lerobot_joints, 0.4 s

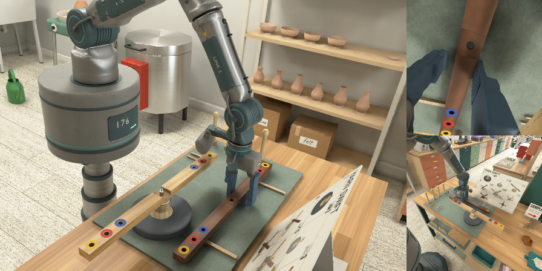R joints 6 56 90 0 34 -96, 634 -65 27, 0 0 -100, -100 0 0, 46. Torso joints 304. Base. Camera 964 -811 654, -45 75 -48, 84 54 8
{"j1.pos": 6.1, "j2.pos": 56.0, "j3.pos": 89.7, "j4.pos": 0.1, "j5.pos": 34.0, "j6.pos": -96.3, "grip.pos": 51, "t1.pos": 304.3, "forward.pos": 0.0, "left.pos": 0.0, "turn_left.pos": 0.0}

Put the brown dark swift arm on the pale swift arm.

{"j1.pos": 6.1, "j2.pos": 56.0, "j3.pos": 89.5, "j4.pos": 0.1, "j5.pos": 34.1, "j6.pos": -96.4, "grip.pos": 23, "t1.pos": 304.3, "forward.pos": 0.0, "left.pos": -0.1, "turn_left.pos": 0.0}
